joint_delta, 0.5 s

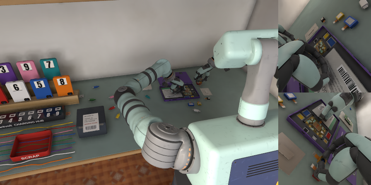R joints 93 61 -76 73 145 -73 -41, 623 -182 27, 0 0 -100, 11 99 0, 4, tips 15 27 91, 15 50 92, 5 37 53. L joints 88 34 -62 73 122 -75 -23, 578 -25 1, 0 -1 -100, 7 100 -1, 0, tips 15 -35 86, 16 -46 87, 6 -36 60. Torso joints 127. Base. Camera -176 375 683, 75 -18 -63, -23 -97 1

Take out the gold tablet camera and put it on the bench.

R453531517474519479445496t501516490i504484489m500500500 L491497496493493502490501t500505504i499496505m500500500 B500500500
